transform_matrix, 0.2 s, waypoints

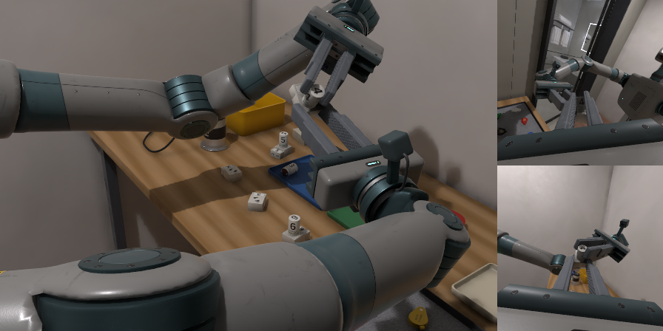R 618 272 1103, -43 89 16, 90 43 2, 30. L 625 266 1141, -25 -96 -16, -87 14 47, 19. Camera 584 -402 1392, -7 87 -49, 100 8 1
right matrix: 0.049 0.901 -0.431 0.618 -0.157 0.433 0.887 0.272 0.986 0.024 0.163 1.103; gripper: 0.030
left matrix: 0.427 -0.870 -0.245 0.625 -0.256 0.144 -0.956 0.266 0.867 0.471 -0.162 1.141; gripper: 0.019

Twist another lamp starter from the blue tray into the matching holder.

right matrix: 0.047 0.904 -0.425 0.618 -0.154 0.427 0.891 0.272 0.987 0.023 0.159 1.103; gripper: 0.000
left matrix: 0.440 -0.857 -0.270 0.625 -0.259 0.167 -0.951 0.263 0.860 0.488 -0.148 1.142; gripper: 0.000
